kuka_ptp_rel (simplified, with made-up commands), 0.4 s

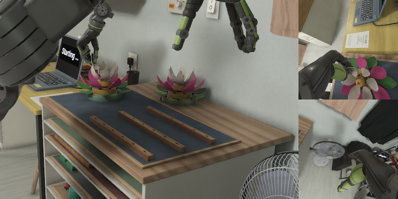R joints 79 79 -42 114 -98 94 -149, 421 -378 387, 0 -1 -100, 100 0 0, 96, tips 15 -12 123, 21 106 124, 4 106 125, -13 107 122, -28 104 102. L joints 54 102 -70 101 85 -94 153, 248 593 153, 23 -13 -96, 86 -44 26, 0, tips 15 -39 124, 24 -51 125, 7 -50 125, -10 -43 56, -22 -42 51. Torso joints 455. Base. Camera 199 -1031 493, 17 94 -29, 99 -17 4

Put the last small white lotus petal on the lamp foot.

L: PTP_REL {A1 -0.50, A2 -0.26, A3 -0.73, A4 -0.12, A5 -0.20, A6 1.18, A7 0.27}
L: SET_index({index_x 1.0, index_y -1.1, index_z 0.4})
